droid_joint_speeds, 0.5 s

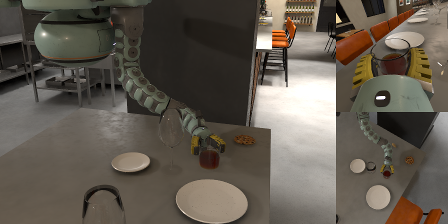R joints -51 -2 29 12 -23 -25 -65, 644 -265 65, 46 -88 -7, -88 -47 1, 64. Torso joints 858. Camera 796 -1224 565, -28 89 -35, 96 30 0

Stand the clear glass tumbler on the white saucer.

[0.04, 0.00, 0.02, 0.02, 0.02, -0.01, -0.04, 0.38, 0.072]
